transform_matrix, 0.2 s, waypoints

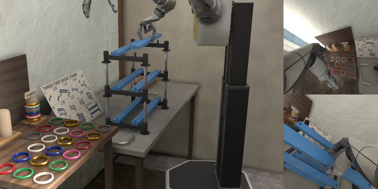R 392 -4 480, 0 0 -100, 97 -26 0, 39, tips 14 20 134, 26 76 136, 7 76 135, -11 46 60. L 573 435 667, -14 -5 -99, -94 -31 14, 104, tips 9 10 133, 25 -112 135, 6 -113 135, -11 -113 131. Base. Camera 294 2029 809, 6 -95 -31, -100 -6 0
right matrix: 0.261 0.965 0.003 0.392 0.965 -0.261 -0.005 -0.004 -0.004 0.004 -1.000 0.480; gripper: 0.039; thumb: 0.014 0.020 0.134; index: 0.026 0.076 0.136; middle: 0.007 0.076 0.135; ring: -0.011 0.046 0.060
left matrix: 0.309 -0.941 -0.137 0.573 -0.951 -0.306 -0.046 0.435 0.001 0.145 -0.989 0.667; gripper: 0.104; thumb: 0.009 0.010 0.133; index: 0.025 -0.112 0.135; middle: 0.006 -0.113 0.135; ring: -0.011 -0.113 0.131
base: 0.000 0.000 0.000

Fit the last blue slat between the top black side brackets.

right matrix: 0.261 0.965 0.004 0.392 0.965 -0.261 -0.005 -0.004 -0.004 0.005 -1.000 0.481; gripper: 0.025; thumb: 0.013 0.047 0.128; index: 0.024 0.062 0.132; middle: 0.006 0.066 0.131; ring: -0.011 0.045 0.061
left matrix: 0.309 -0.942 -0.135 0.572 -0.951 -0.305 -0.046 0.435 0.002 0.142 -0.990 0.668
